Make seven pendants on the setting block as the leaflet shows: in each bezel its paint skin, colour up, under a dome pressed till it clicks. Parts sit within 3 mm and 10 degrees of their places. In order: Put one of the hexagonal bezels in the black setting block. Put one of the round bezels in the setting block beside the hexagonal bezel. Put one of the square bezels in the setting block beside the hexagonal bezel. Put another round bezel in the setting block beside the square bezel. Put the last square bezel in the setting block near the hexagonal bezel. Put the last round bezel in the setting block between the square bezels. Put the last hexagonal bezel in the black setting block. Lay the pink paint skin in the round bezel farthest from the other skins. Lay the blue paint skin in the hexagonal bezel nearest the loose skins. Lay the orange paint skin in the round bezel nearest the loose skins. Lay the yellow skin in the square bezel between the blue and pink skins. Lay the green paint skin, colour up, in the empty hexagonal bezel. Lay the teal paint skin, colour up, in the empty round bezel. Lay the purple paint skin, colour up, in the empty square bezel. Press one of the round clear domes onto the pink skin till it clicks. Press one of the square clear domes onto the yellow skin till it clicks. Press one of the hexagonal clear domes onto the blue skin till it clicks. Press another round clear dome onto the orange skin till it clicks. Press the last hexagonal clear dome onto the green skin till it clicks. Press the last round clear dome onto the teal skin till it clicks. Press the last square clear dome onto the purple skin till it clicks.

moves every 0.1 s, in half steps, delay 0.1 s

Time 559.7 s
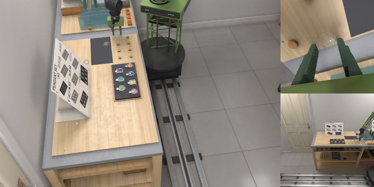C549 R449834687500600500400500501041e476665725

R500488497
R500492497
hold
hold
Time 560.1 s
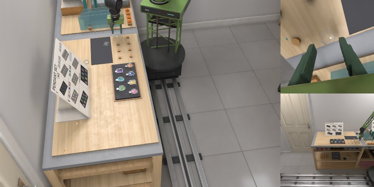C549 R449831686500600500400500501049e477663727

hold
R499500499500490500500
R499500499500476500500
R499498499500454500500
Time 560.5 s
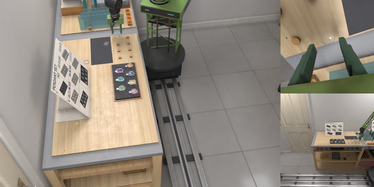C549 R449831686500600500400500495049e477663727

R499498499500436500500
R499500499500430500500
R499502496500432500500
R500502497500448500500
